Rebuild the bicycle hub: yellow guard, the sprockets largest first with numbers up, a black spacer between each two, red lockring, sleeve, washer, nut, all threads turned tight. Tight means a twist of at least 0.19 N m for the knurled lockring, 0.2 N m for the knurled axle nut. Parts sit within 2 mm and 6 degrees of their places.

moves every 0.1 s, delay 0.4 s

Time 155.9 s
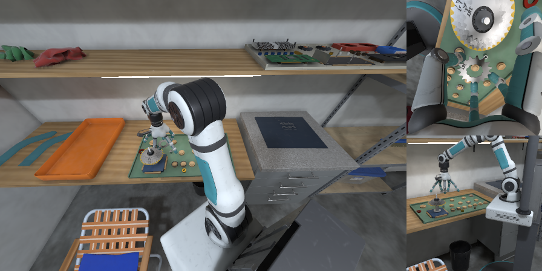C545 R436648382500600500538500593063t500461647i605465635m523532646r477532647l396466635e495541312

R490525495
R496525498
R500519499
R501512499
hold
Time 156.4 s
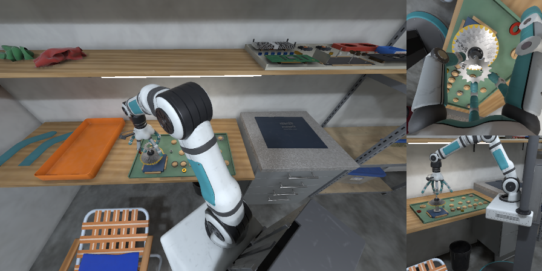C545 R421650376501600500538500593063t500461647i605465635m523532646r477532647l396466635e488544313

R502500500
R502499500500499500500
hold
hold
hold
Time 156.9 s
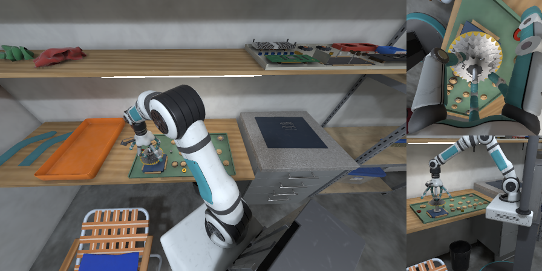C545 R421657376500600500538500593063t500461647i605465635m523532646r477532647l396466635e486546315

hold
hold
R502499501
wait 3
R501500499
R501502499500501500500
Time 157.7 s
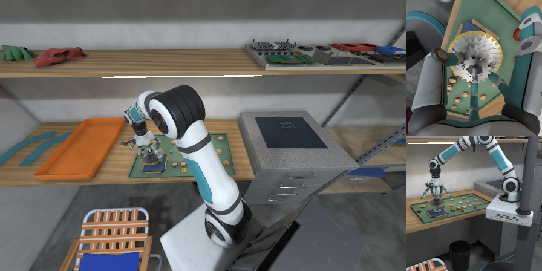C545 R421658376500600500537500593063t500461647i605465635m523532646r477532647l396466635e486546315

R501502500
R501501500
R501501500
hold
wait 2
R501500500
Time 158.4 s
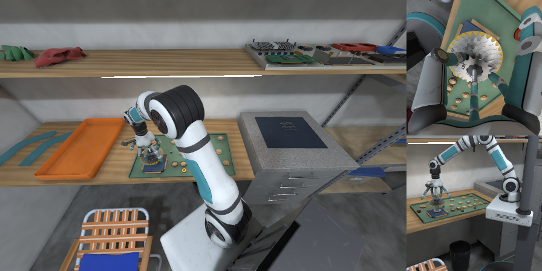C545 R421659376501600500538500593063t500461647i605465635m523532646r477532647l396466635e485546315

R501501500
R502502500
R502503499t500502499m499499500r501499500
Rt500501500
R501500500t500499500m500501500r500501500
Rr500501500
